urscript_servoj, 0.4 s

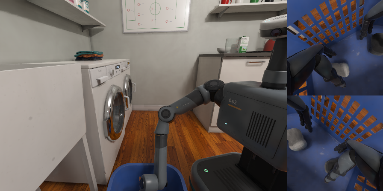R joints 62 23 -118 66 49 -28 103, 531 -53 83, -33 17 -93, 93 -7 -35, 93, tips 17 -9 123, 28 100 126, 6 102 124, -17 101 121. L joints 43 27 -80 60 51 -37 49, 558 107 87, -35 -8 -93, -93 17 33, 92, tips 17 9 123, 28 -97 126, 6 -102 124, -18 -102 121. Torso joints 147. Base. Camera 601 313 884, -20 -93 -31, -98 22 -2
servoj([1.0769, 0.4063, -2.0671, 1.1594, 0.8497, -0.4869, 1.7997]) # right
rq_move(9) # right
set_thumb([0.017, -0.009, 0.123]) # right
set_index([0.028, 0.100, 0.126]) # right
set_middle([0.006, 0.102, 0.124]) # right
set_ring([-0.017, 0.101, 0.121]) # right
servoj([0.7436, 0.4793, -1.4005, 1.0528, 0.8855, -0.6463, 0.8469]) # left
rq_move(11) # left
set_thumb([0.017, 0.009, 0.123]) # left
set_index([0.028, -0.097, 0.126]) # left
set_middle([0.006, -0.102, 0.124]) # left
set_ring([-0.018, -0.102, 0.121]) # left
set_torso([0.147])
set_base([0.000, 0.000, 0.0000])

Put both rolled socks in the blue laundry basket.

servoj([1.0671, 0.3925, -2.0701, 1.1346, 0.8564, -0.4781, 1.7922]) # right
rq_move(7) # right
set_index([0.028, 0.102, 0.125]) # right
set_middle([0.006, 0.101, 0.125]) # right
set_ring([-0.018, 0.101, 0.121]) # right
servoj([0.7428, 0.4643, -1.4045, 1.0260, 0.8932, -0.6348, 0.8364]) # left
rq_move(10) # left
set_index([0.029, -0.102, 0.124]) # left
set_torso([0.181])
set_base([0.000, 0.000, 0.0001])
